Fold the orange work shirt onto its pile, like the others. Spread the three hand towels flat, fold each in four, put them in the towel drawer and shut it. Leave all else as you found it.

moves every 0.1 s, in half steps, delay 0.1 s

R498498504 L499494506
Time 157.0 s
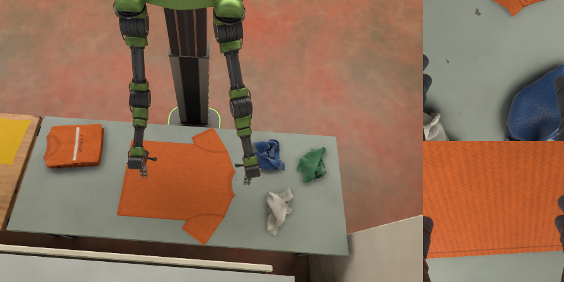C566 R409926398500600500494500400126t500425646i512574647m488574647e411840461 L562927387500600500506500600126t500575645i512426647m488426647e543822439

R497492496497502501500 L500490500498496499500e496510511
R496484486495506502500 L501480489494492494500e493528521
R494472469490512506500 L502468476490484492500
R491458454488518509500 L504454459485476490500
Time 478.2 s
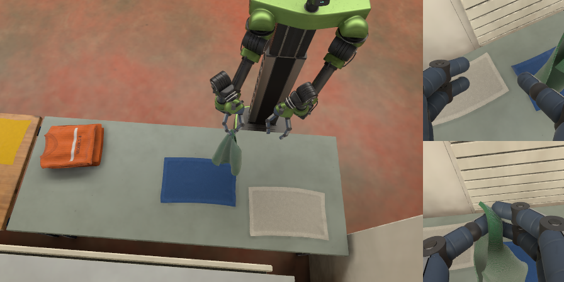C566 R529801391493547412400500508000t500495641i512507644m488507644e529858463 L583819399473560425416523549050t500534645i512467647m488467647e634860460

hold
hold
hold
hold
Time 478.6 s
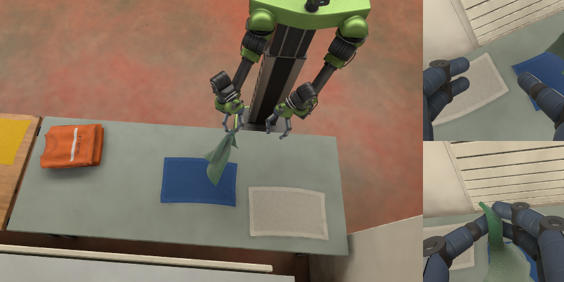C566 R529801391493547412400500508000t500495641i512507644m488507644e529858463 L583819399473560425416523549050t500534645i512467647m488467647e634860460

hold
hold
hold
hold
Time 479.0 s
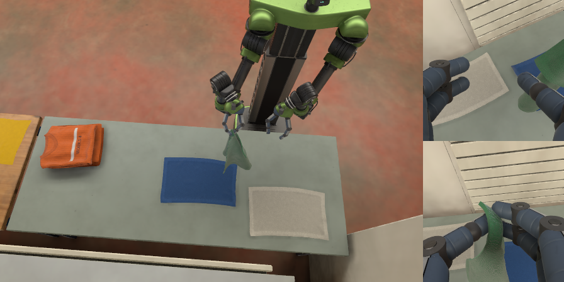C566 R529801391493547412400500508000t500495641i512507644m488507644e529858463 L583819399473560425416523549050t500534645i512467647m488467647e634860460

hold
hold
hold
hold
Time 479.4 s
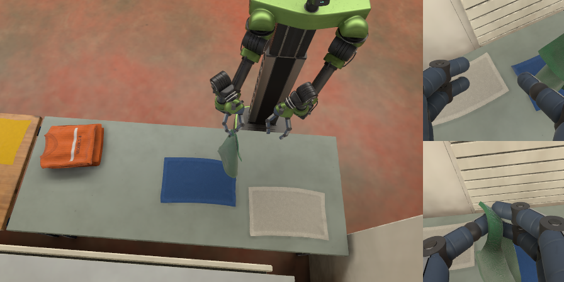C566 R529801391493547412400500508000t500495641i512507644m488507644e529858463 L583819399473560425416523549050t500534645i512467647m488467647e634860460

hold
hold
hold
hold
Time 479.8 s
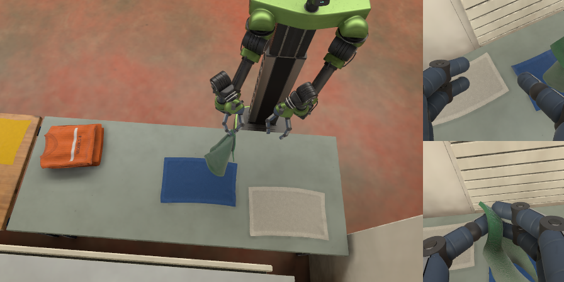C566 R529801391493547412400500508000t500495641i512507644m488507644e529858463 L583819399473560425416523549050t500534645i512467647m488467647e634860460

hold
hold
hold
hold
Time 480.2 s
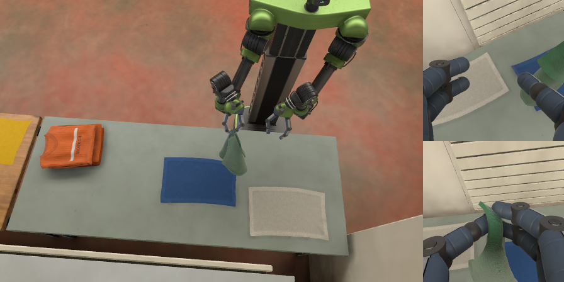C566 R529801391493547412400500508000t500495641i512507644m488507644e529858463 L583819399473560425416523549050t500534645i512467647m488467647e634860460

hold
hold
hold
hold
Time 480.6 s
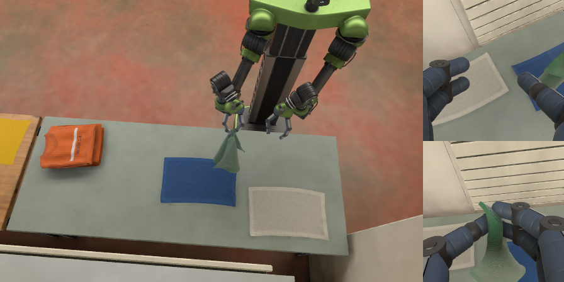C566 R529801391493547412400500508000t500495641i512507644m488507644e529858463 L583819399473560425416523549050t500534645i512467647m488467647e634860460

hold
hold
hold
hold
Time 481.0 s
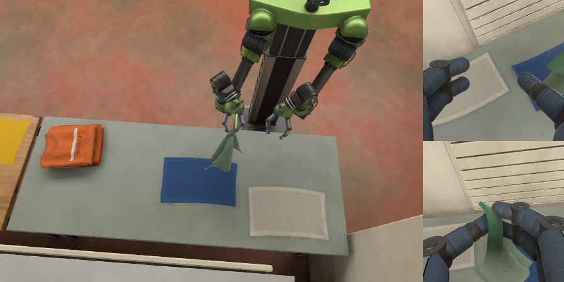C566 R529801391493547412400500508000t500495641i512507644m488507644e529858463 L583819399473560425416523549050t500534645i512467647m488467647e634860460

hold
hold
hold
hold
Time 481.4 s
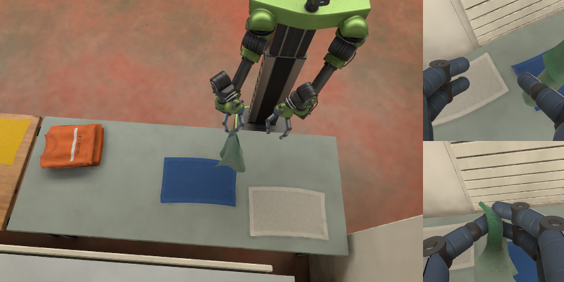C566 R529801391493547412400500508000t500495641i512507644m488507644e529858463 L583819399473560425416523549050t500534645i512467647m488467647e634860460

hold
hold
hold
hold
